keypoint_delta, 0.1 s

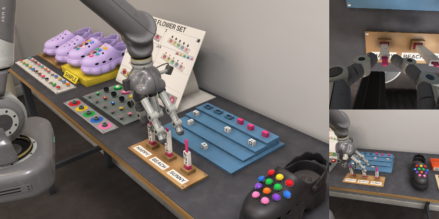R -89 577 1057, 1 100 -1, 58 -1 -82, 23, tips 0 -24 176, 30 113 166, 0 22 179, -30 113 166. Base. Camera 666, -3 45 89, 100 7 0

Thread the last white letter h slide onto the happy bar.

R500496500497500504503500497t500500500i500510492m500500499r500509493 B500500500
